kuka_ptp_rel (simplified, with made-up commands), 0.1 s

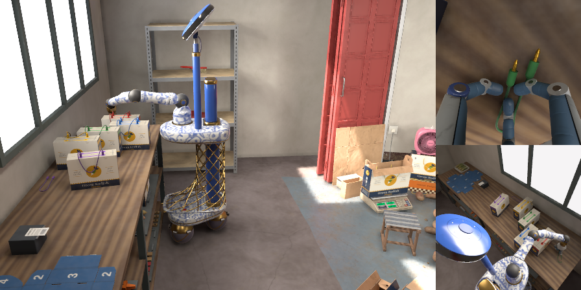R joints -18 76 -63 73 63 70 33, 602 -142 3, -6 -4 -100, 19 -98 3, 20, tips 0 -18 133, 16 9 133, -15 9 133. Torso joints 572. Base. Camera -55 2855 1039, -5 -93 -36, -100 6 -1

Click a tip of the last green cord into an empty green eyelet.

PTP_REL {A1 0.03, A2 0.03, A3 0.01, A4 -0.09, A5 -0.01, A6 0.02, A7 0.05}
